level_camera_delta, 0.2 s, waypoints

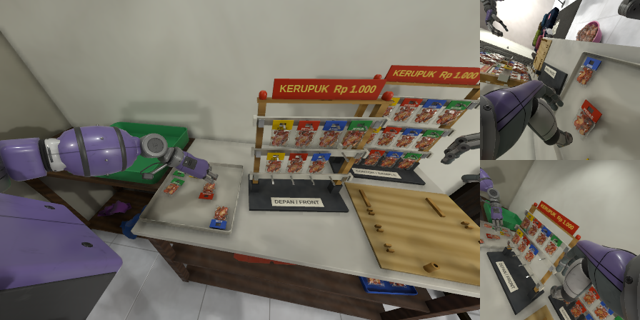R 462 228 245, -20 91 37, -44 -42 79, 30, tips 15 24 124, 21 69 125, 3 69 125, -12 70 121. L -141 449 428, 8 88 48, -96 -6 27, 56, tips 15 -11 125, 24 -83 125, 7 -82 125, -10 -40 66. Base. Head 29 40. Camera 1271, 0 64 76, 100 0 0

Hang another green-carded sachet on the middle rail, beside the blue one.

R500500500500499500501t500499500i500502500m500500500r499500501 L380530550467508505499t500499500i500500500m500502500r500500500 B500500500 E505499
